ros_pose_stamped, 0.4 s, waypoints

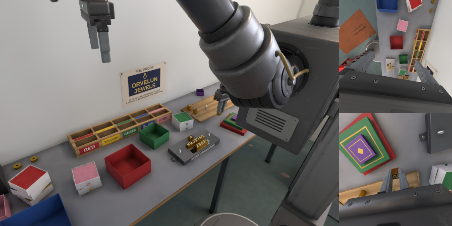R 399 -236 88, 1 5 -100, 14 99 5, 17. L 447 401 527, 0 0 -100, 96 -27 0, 110. Base. Camera -70 665 703, 57 -60 -55, -70 -71 4
right_pose: {position: {x: 0.3989, y: -0.2364, z: 0.0881}, orientation: {x: 0.069, y: 0.997, z: 0.026, w: 0.002}}
right_gripper: {position: 0.0170}
left_pose: {position: {x: 0.4469, y: 0.4015, z: 0.5267}, orientation: {x: 0.797, y: 0.604, z: 0.000, w: 0.000}}
left_gripper: {position: 0.1100}
base: {forward: 0.0000, left: 0.0000, turn_left: 0.000}

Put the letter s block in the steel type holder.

right_pose: {position: {x: 0.3708, y: -0.1055, z: 0.0886}, orientation: {x: 0.382, y: 0.923, z: 0.035, w: 0.015}}
right_gripper: {position: 0.0000}
left_pose: {position: {x: 0.4467, y: 0.4018, z: 0.5266}, orientation: {x: 0.797, y: 0.604, z: 0.000, w: 0.001}}
base: {forward: -0.0001, left: 0.0000, turn_left: 0.000}
